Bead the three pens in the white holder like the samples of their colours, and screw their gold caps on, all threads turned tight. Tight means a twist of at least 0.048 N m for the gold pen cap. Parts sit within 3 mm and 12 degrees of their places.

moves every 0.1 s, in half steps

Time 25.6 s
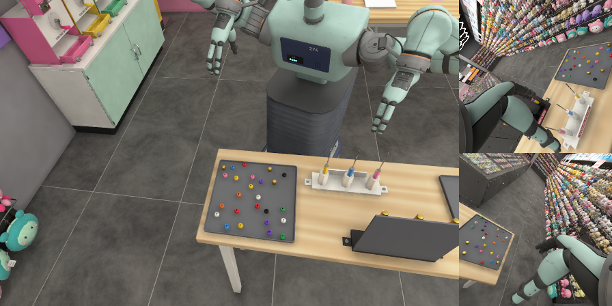C551 R485613419500600500448500414081t513490603i518589604m503590605e456592498 L580634381500600500552500586080t513510603i518411604m503410605e658622415

R499498503 L499496503
hold
Li501500500
L502498504m501500500
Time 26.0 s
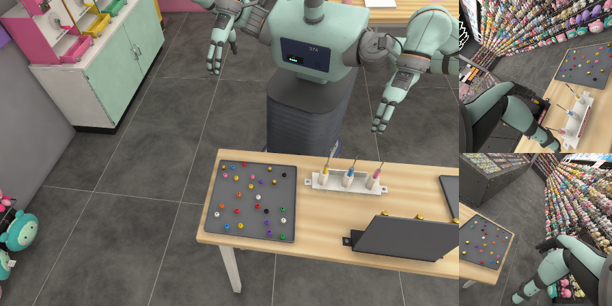C551 R485613419500600500448500414081t513490603i518589604m503590605e456592498 L579634381500600500552500586080t513510603i518411604m503410605e657623414

R500496504 Li502500500m502500500
hold
hold
hold
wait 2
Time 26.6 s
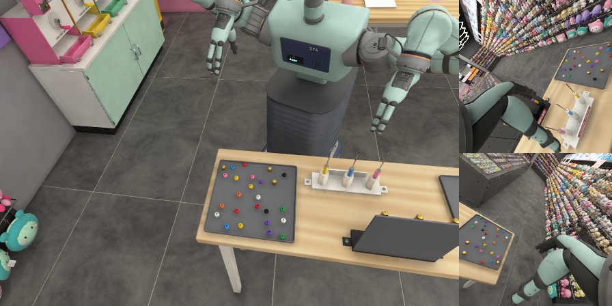C551 R485613419500600500448500414081t513490603i518589604m503590605e456592498 L580634381500600500552500586080t513510603i520411604m505410605e658622415

R500490504 L500490504e498498496
R502474508498500501500e508476507 L501474506498500501500e500482500
R502458510e514454516 L503456507e501466502
R504444509e517444516 L504444509498500501500e498458501
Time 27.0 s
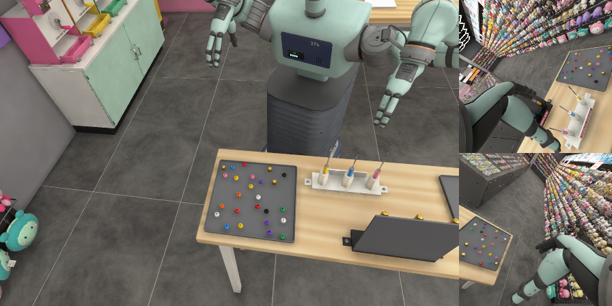C551 R486607420500600500448499414081t513490603i518589604m503590605e458586501 L580627382499600500552501586080t513510603i520411604m505410605e658618416

R503444507498500501500e519446511 L502444508e494456496
R499454503e512454507 L499454503e494460496
R496462500e512456506 L497460499e496460500
R497462499e512456506 L497462499e498460501
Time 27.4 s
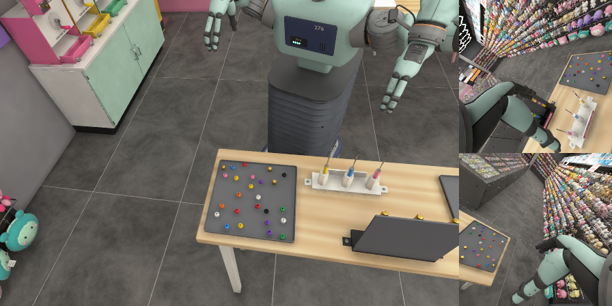C551 R486596421499600499448499414081t513490603i518589604m503590605e461574503 L580617382499600500552501586080t513510603i520411604m505410605e658608416

R498460501e511456504 L496460502e496458502
R498458501500500500500e512454506 L499458503e496456502
R496464502e511456504 L499462503500500500500e497456504
R496476500501500497500e507462501 L497474499e500458504
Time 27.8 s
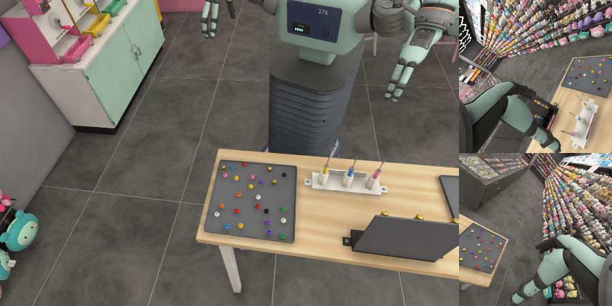C551 R486588420499600500448499414081t513490603i518589604m503590605e464564505 L580609382500600500552500586080t513510603i520411604m505410605e658598418

R496492497e504482498 L496488497502500499500e498476501
R496500497 L497498499
hold
R499494503
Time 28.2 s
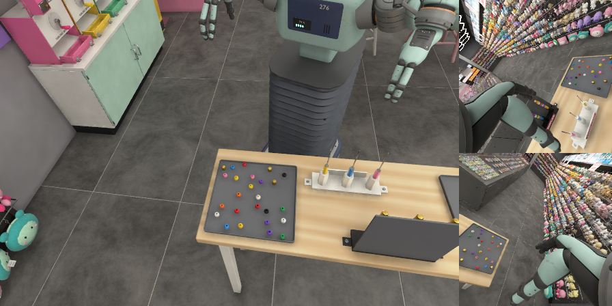C551 R485589419500600500448500414081t513490603i518589604m503590605e464561505 L580609381500600501552499586080t513510603i520411604m505410605e658595418

hold
hold
B502498502
B505493505
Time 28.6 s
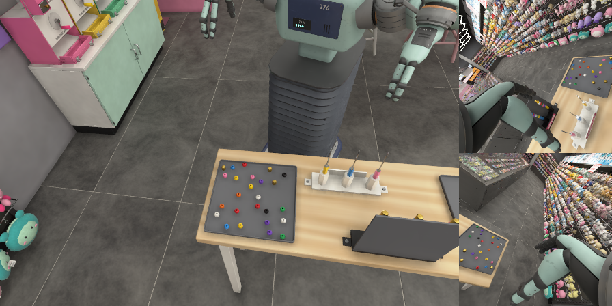C551 R486588419500600500449500414081t513490603i518589604m503590605e464561505 L580609381500600501552500586080t513510603i520411604m505410605e658595418

B510486509
B515480513
L488496503499500498500 B520475517
B524469521
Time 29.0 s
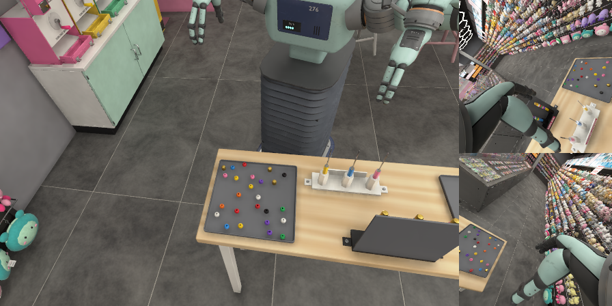C551 R477588414500600500452500412081t513490603i518589604m503590605e454562500 L574609380500600500548500588080t513510603i520411604m505410605e651595420

B528464524
B531460527
B534457530
B537453532
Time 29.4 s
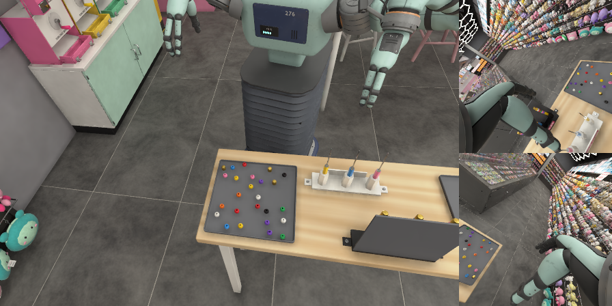C551 R465588403500600500460500408081t513490603i518589604m503590605e435561487 L563609378500600500540500592080t513510603i520411604m505410605e638595424

B540450534
B542448536
B543446537
B544445538
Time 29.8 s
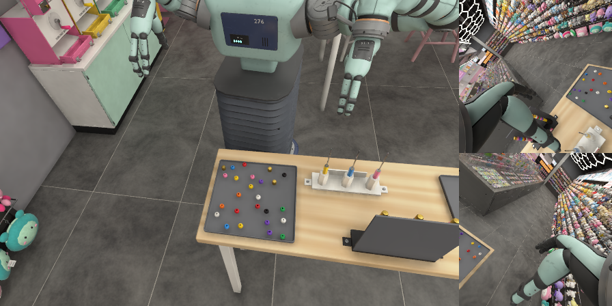C551 R449588387500600500471500404081t513490603i518589604m503590605e410561468 L549609373500600500529500596080t513510603i520411604m505410605e619595427

B544445538
B544445538
B543446537
B542448536
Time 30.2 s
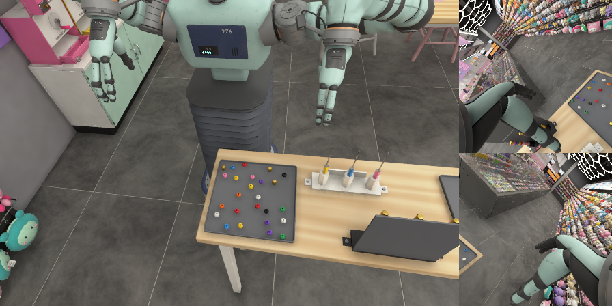C551 R436588371500600500481500402081t513490603i518589604m503590605e387561445 L538609368500600500519500598080t513510603i520411604m505410605e599595429

B539451534
B537454532
B534457530
B531461527
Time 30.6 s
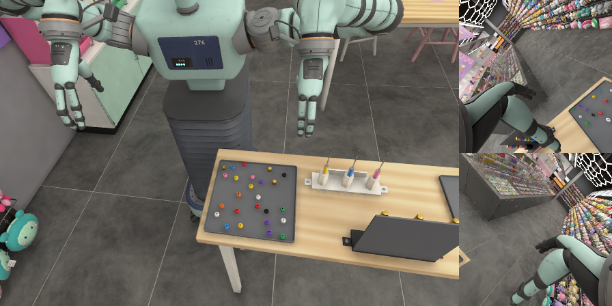C551 R424588353500600500492500400081t513490603i518589604m503590605e369561423 L526609361500600500508500600080t513510603i520411604m505410605e582595429

B527465524
B523470520
B519475516
B515481513
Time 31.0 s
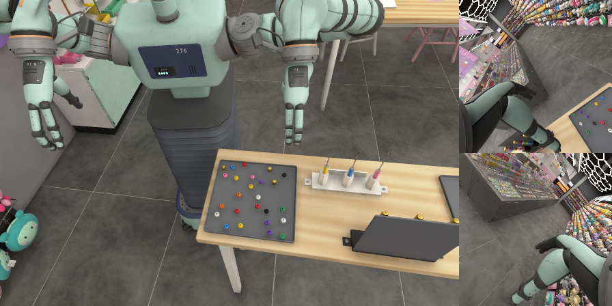C551 R418589342500600500497500400081t513490603i518589604m503590605e359561408 L519609356500600501503499600080t513510603i520411604m505410605e571595427

B510488509
B505494504
hold
hold
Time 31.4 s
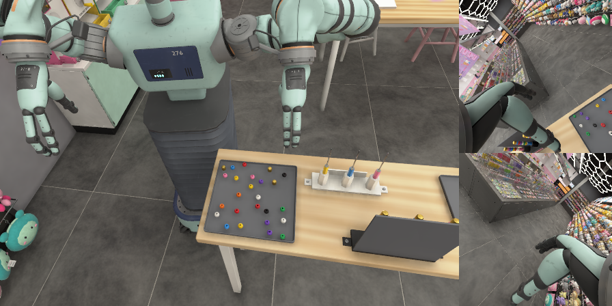C551 R418588340500600500499500400081t513490603i518589604m503590605e356561404 L519609355500600500501500600080t513510603i520411604m505410605e568595427

hold
hold
hold
hold
